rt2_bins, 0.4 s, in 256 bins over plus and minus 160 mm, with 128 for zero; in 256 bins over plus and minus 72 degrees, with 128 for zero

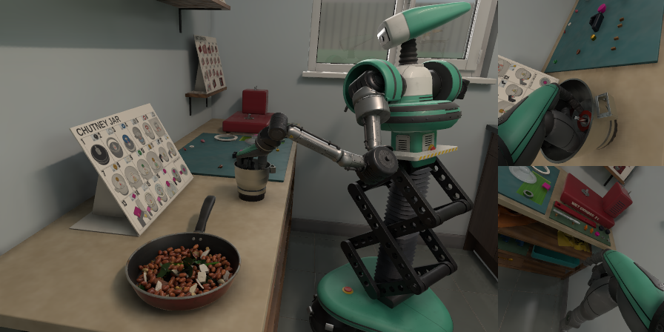R 471 -270 959, 0 0 -100, 90 43 0, 72, tips 15 -12 123, 15 105 124, 6 43 76, -10 40 69, -21 39 64. L 132 635 857, 2 10 -100, -100 -2 -3, 19, tips 15 -23 124, 15 -70 125, 7 -45 63, -10 -43 56, -22 -42 51. Base. Camera -697 1223 1244, 78 -54 -32, -56 -83 3

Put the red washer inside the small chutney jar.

0 128 128 128 128 128 128 64 128 128 128 128 128 128 128 128 128 128 128 126 128 128 126 128 128 128 128 128 128 199 127 137 129 127 119 130 128 128 128 128 128 128 128 128 128 128 128 128
